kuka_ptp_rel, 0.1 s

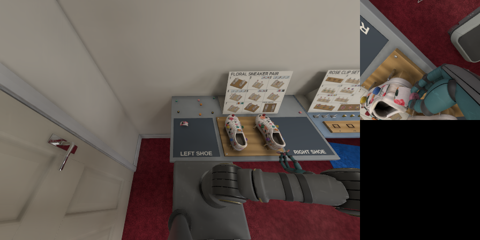R joints 99 52 5 93 52 68 52, 211 -408 896, 100 7 2, 0 21 -98, 10, tips 12 26 105, 20 48 106, 5 50 105. Torso joints 576. Base. Head 0 56. Camera 9 157 1536, 56 0 -83, 0 -100 0

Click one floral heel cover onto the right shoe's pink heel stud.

GRIP(0.0)
